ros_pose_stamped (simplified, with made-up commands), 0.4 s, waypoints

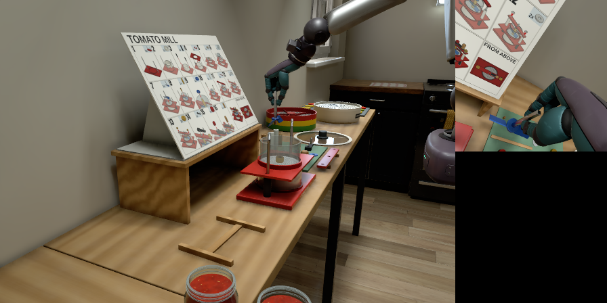R 587 21 219, 1 0 -100, 99 -14 0, 0, tips 15 37 124, 16 55 126, 6 45 63, -10 43 56, -22 42 51. Base. Camera 195 1102 395, 44 -85 -29, -89 -46 0
pose: {position: {x: 0.5873, y: 0.0211, z: 0.2188}, orientation: {x: 0.756, y: 0.654, z: 0.003, w: 0.001}}
gripper: {position: 0.0000}
thumb: {thumb_x: 0.0152, thumb_y: 0.0369, thumb_z: 0.1240}
index: {index_x: 0.0162, index_y: 0.0547, index_z: 0.1256}
middle: {middle_x: 0.0062, middle_y: 0.0448, middle_z: 0.0630}
ring: {ring_x: -0.0105, ring_y: 0.0425, ring_z: 0.0560}
little: {little_x: -0.0222, little_y: 0.0422, little_z: 0.0506}
base: {forward: 0.0000, left: 0.0000, turn_left: 0.000}

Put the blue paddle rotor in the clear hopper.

pose: {position: {x: 0.5164, y: 0.1818, z: 0.2318}, orientation: {x: 0.753, y: 0.658, z: 0.002, w: 0.000}}
thumb: {thumb_x: 0.0162, thumb_y: 0.0495, thumb_z: 0.1196}
index: {index_x: 0.0185, index_y: 0.0413, index_z: 0.1202}
middle: {middle_x: 0.0062, middle_y: 0.0448, middle_z: 0.0634}
ring: {ring_x: -0.0107, ring_y: 0.0428, ring_z: 0.0558}
little: {little_x: -0.0218, little_y: 0.0422, little_z: 0.0504}
base: {forward: 0.0000, left: 0.0002, turn_left: 0.000}
